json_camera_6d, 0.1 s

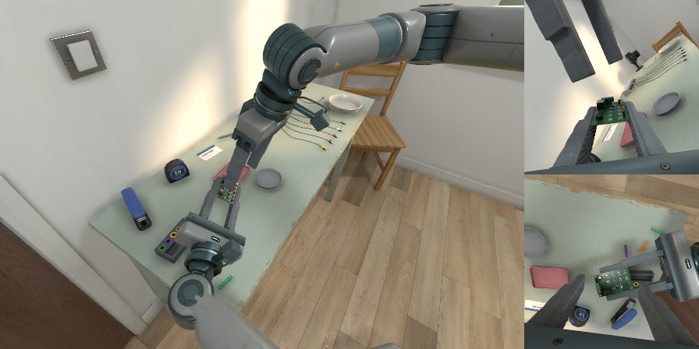R -43 -4 536, -34 65 68, -48 50 -72, 83. L -85 33 593, 11 -68 72, 81 48 33, 44. Camera 1390, 3 -72 -69
{"right": {"position": [-0.043, -0.004, 0.536], "rotation": [0.807, 0.575, -0.138, -0.480, 0.502, -0.719], "gripper": 0.083}, "left": {"position": [-0.085, 0.033, 0.593], "rotation": [0.572, -0.549, -0.610, 0.813, 0.481, 0.328], "gripper": 0.044}}

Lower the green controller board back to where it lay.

{"right": {"position": [-0.038, 0.001, 0.543], "rotation": [0.912, 0.386, 0.136, -0.173, 0.664, -0.727], "gripper": 0.083}, "left": {"position": [-0.086, 0.033, 0.593], "rotation": [0.638, -0.510, -0.577, 0.762, 0.528, 0.376], "gripper": 0.034}}
